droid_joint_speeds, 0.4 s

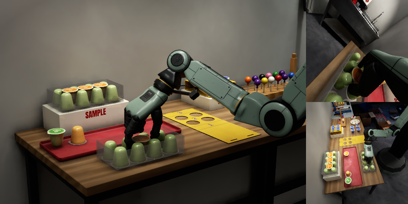R joints 11 27 87 33 -89 -68, 700 0 47, 18 -7 -98, 49 87 3, 39, tips 19 16 149, 20 96 150, 8 52 85, -13 49 76. Torso joints 624. Camera 9 1258 588, 44 -85 -28, -89 -46 -1

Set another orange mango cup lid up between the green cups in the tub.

[0.00, 0.02, 0.06, 0.00, -0.07, 0.04, 0.66, 0.000, 0.000, 0.000, 0.000, 0.000, 0.000, 0.000, 0.000, 0.003, 0.000, 0.001, 0.004, 0.000]
